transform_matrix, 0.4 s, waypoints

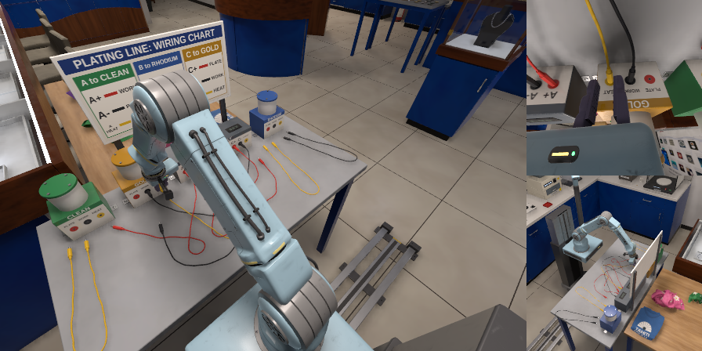R 642 59 93, 26 5 -96, -20 98 0, 22. Base. Camera 1 132 714, 52 -45 -73, -65 -76 0
matrix: -0.944 -0.203 0.258 0.642 -0.197 0.979 0.052 0.059 -0.263 -0.002 -0.965 0.093; gripper: 0.022
base: 0.000 0.000 0.000

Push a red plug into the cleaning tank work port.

matrix: -0.803 -0.553 0.223 0.626 -0.531 0.833 0.154 0.217 -0.271 0.005 -0.963 0.085
